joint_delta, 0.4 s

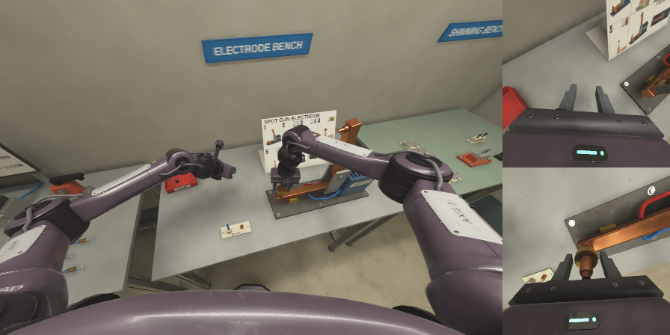R joints 75 23 -92 70 -77 -11 136, 541 -118 136, 1 0 -100, 1 -100 0, 52. L joints 49 45 -65 98 -41 -35 -94, 598 113 194, 58 -27 -77, -42 -91 0, 36. Torso joints 938. Base. Head 2 50. Camera 135 4 765, 64 2 -77, 3 -100 0

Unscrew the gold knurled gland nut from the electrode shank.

R476498542490477469708453 L500500500501500500500500 B500500500
